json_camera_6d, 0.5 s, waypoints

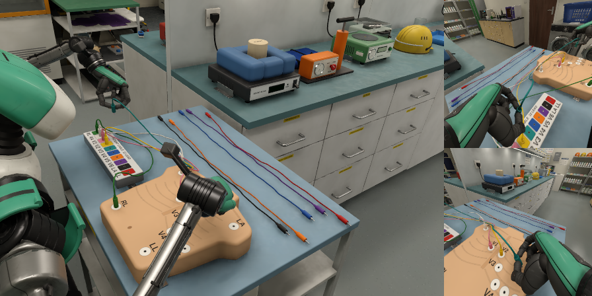R -54 126 807, -43 52 74, 67 -37 64, 1, tips 17 35 107, 18 58 108, 6 45 62, -10 44 56, -22 42 51. L -334 -116 1125, -5 100 6, -99 -4 -15, 1, tips 17 -35 106, 19 -58 108, 7 -45 62, -10 -43 56, -22 -42 51. Base. Camera 1523, 5 -84 -53
{"right": {"position": [-0.054, 0.126, 0.807], "rotation": [-0.603, -0.774, 0.192, 0.675, -0.367, 0.640], "gripper": 0.001, "thumb": [0.017, 0.035, 0.107], "index": [0.018, 0.058, 0.108], "middle": [0.006, 0.045, 0.062], "ring": [-0.010, 0.044, 0.056], "little": [-0.022, 0.042, 0.051]}, "left": {"position": [-0.334, -0.116, 1.125], "rotation": [0.142, 0.065, -0.988, -0.988, -0.045, -0.145], "gripper": 0.001, "thumb": [0.017, -0.035, 0.106], "index": [0.019, -0.058, 0.108], "middle": [0.007, -0.045, 0.062], "ring": [-0.010, -0.043, 0.056], "little": [-0.022, -0.042, 0.051]}, "base": [0.000, 0.000, 0.000]}

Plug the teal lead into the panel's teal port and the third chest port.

{"right": {"position": [-0.082, 0.140, 0.842], "rotation": [-0.468, -0.883, 0.030, 0.704, -0.352, 0.617], "gripper": 0.000, "thumb": [0.017, 0.041, 0.104], "index": [0.020, 0.052, 0.105], "middle": [0.007, 0.044, 0.063], "ring": [-0.010, 0.044, 0.055], "little": [-0.022, 0.042, 0.051]}, "left": {"position": [-0.362, -0.064, 1.121], "rotation": [0.050, -0.198, -0.979, -0.998, -0.035, -0.044], "gripper": 0.000, "thumb": [0.018, -0.042, 0.103], "index": [0.020, -0.050, 0.104], "middle": [0.007, -0.044, 0.063], "ring": [-0.010, -0.043, 0.056], "little": [-0.021, -0.042, 0.050]}, "base": [0.000, 0.000, 0.000]}
